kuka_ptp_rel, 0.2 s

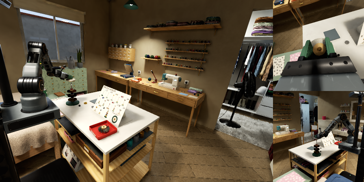R joints -62 35 103 -93 59 -45, 454 392 1098, 93 -8 -35, -9 -100 -1, 38. Torso joints 590. Base. Camera -70 -1037 1428, 72 62 -31, 67 -74 8

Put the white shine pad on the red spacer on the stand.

PTP_REL {A1 -0.01, A2 1.33, A3 0.01, A4 -0.80, A5 0.09, A6 1.56}
GRIP(28.2)
